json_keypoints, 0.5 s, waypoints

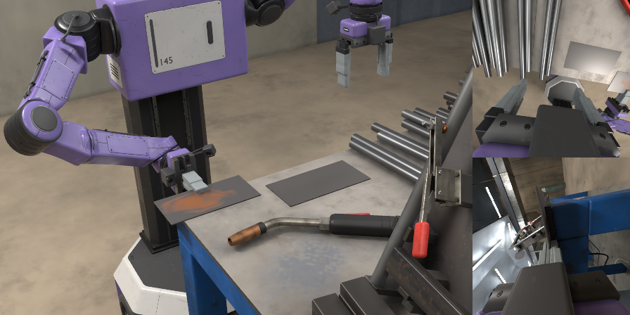R 431 -125 2, 100 1 0, 0 0 -100, 3. L 493 250 194, 0 0 -100, 0 -100 0, 94. Camera 1442 -517 633, -80 38 -46, 46 89 -7
{"right": {"points": [311.2, -126.2, 1.9, 431.3, -125.4, 13.1, 431.2, -125.4, -9.7]}, "left": {"points": [492.7, 250.4, 314.0, 492.7, 193.4, 194.0, 492.6, 307.4, 194.0]}}

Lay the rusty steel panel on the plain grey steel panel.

{"right": {"points": [313.7, -120.5, 33.1, 434.1, -120.8, 35.1, 432.7, -120.7, 14.7]}, "left": {"points": [492.6, 250.5, 314.1, 492.6, 193.5, 194.1, 492.6, 307.5, 194.1]}}
